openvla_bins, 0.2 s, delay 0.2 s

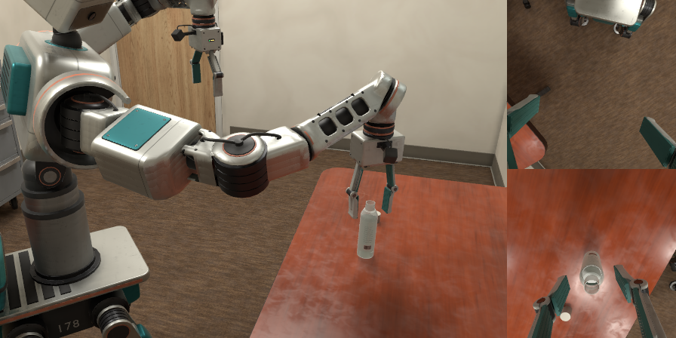R 265 86 1143, 1 90 43, -96 13 -25, 72. L -135 -231 1462, 1 90 43, -47 -38 80, 144. Camera 700, -1 -90 -43

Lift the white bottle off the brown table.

128 131 130 128 128 128 127 128 128 128 128 128 128 255
